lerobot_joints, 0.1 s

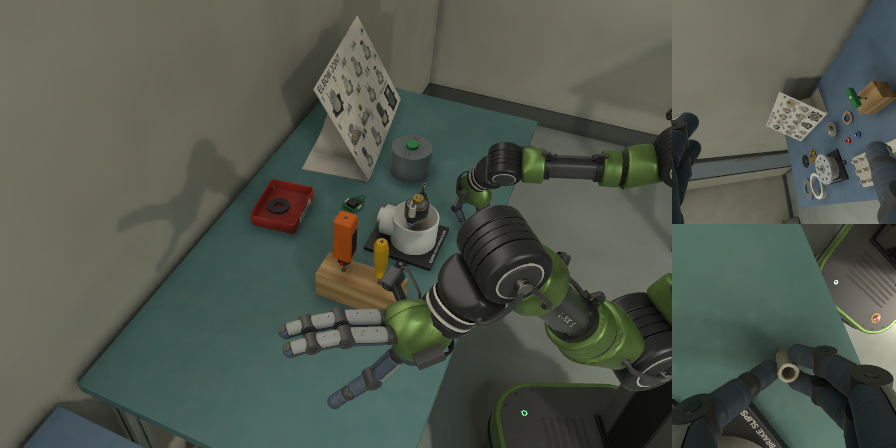R joints 11 -16 100 -24 -57 -135, 378 -309 846, -6 6 -100, -67 73 9, 6, tips 0 -12 145, 12 12 146, -12 9 146. L joints 15 30 110 0 -108 0, 717 391 1312, 92 25 -32, -31 -8 -95, 126, tips 0 75 145, 12 -74 147, -12 -74 147. Torso joints 777. Base. Camera 696 751 1888, 1 -72 -70, -100 -1 0
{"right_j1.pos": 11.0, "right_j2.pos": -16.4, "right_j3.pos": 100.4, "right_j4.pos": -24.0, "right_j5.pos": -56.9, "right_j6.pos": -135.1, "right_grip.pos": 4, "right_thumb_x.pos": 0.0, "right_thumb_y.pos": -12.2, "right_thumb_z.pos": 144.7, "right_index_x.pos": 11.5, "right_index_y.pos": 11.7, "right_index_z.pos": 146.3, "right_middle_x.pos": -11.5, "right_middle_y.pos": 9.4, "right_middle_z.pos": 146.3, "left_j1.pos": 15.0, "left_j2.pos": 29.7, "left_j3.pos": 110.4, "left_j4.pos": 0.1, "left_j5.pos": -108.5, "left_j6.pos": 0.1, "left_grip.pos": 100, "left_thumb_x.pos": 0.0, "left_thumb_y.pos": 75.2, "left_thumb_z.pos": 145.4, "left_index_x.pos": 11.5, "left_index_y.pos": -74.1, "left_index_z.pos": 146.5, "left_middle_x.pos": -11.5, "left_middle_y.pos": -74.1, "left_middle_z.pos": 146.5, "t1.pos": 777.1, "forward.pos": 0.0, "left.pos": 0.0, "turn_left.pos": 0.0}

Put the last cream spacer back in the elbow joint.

{"right_j1.pos": 11.0, "right_j2.pos": -16.4, "right_j3.pos": 100.4, "right_j4.pos": -24.0, "right_j5.pos": -56.9, "right_j6.pos": -135.1, "right_grip.pos": 0, "right_thumb_x.pos": 0.0, "right_thumb_y.pos": -3.5, "right_thumb_z.pos": 140.8, "right_index_x.pos": 11.5, "right_index_y.pos": 4.1, "right_index_z.pos": 142.9, "right_middle_x.pos": -11.5, "right_middle_y.pos": 3.2, "right_middle_z.pos": 143.7, "left_j1.pos": 15.0, "left_j2.pos": 29.7, "left_j3.pos": 110.4, "left_j4.pos": 0.1, "left_j5.pos": -108.5, "left_j6.pos": 0.1, "left_grip.pos": 100, "left_thumb_x.pos": 0.0, "left_thumb_y.pos": 75.2, "left_thumb_z.pos": 145.4, "left_index_x.pos": 11.5, "left_index_y.pos": -74.1, "left_index_z.pos": 146.5, "left_middle_x.pos": -11.5, "left_middle_y.pos": -74.1, "left_middle_z.pos": 146.5, "t1.pos": 777.1, "forward.pos": 0.1, "left.pos": -0.3, "turn_left.pos": 0.0}
